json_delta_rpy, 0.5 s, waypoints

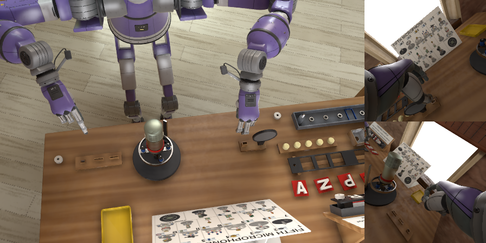R 468 -250 243, 20 7 -98, 92 33 21, 0, tips 33 78 95, 29 109 121, 5 40 64, -10 38 59. L 529 278 184, 0 -1 -100, -99 11 0, 37, tips 15 -22 125, 24 -74 125, 6 -74 125, -10 -41 66. Base. Camera 988 -22 1147, -45 10 -89, 17 99 3

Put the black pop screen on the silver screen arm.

{"right": {"position": {"x": -0.1, "y": -0.2, "z": -0.7}, "rotation": {"roll": -0.1, "pitch": 0.1, "yaw": 0.0}, "thumb": {"thumb_x": 0.2, "thumb_y": 0.1, "thumb_z": 0.2}, "index": {"index_x": 0.0, "index_y": 0.5, "index_z": 0.2}, "middle": {"middle_x": 0.0, "middle_y": -0.3, "middle_z": 0.0}, "ring": {"ring_x": 0.0, "ring_y": -0.6, "ring_z": 0.8}}, "left": {"position": {"x": 19.7, "y": 106.5, "z": -29.7}, "rotation": {"roll": 0.2, "pitch": 0.0, "yaw": 5.1}, "grip": 0.24, "thumb": {"thumb_x": 0.0, "thumb_y": -6.0, "thumb_z": -0.1}, "index": {"index_x": 0.0, "index_y": 6.8, "index_z": -0.2}, "middle": {"middle_x": 0.0, "middle_y": 6.8, "middle_z": -0.2}, "ring": {"ring_x": 0.0, "ring_y": 1.0, "ring_z": 0.0}}, "base": {"forward": 0.2, "left": 0.0, "turn_left": 0.0}}
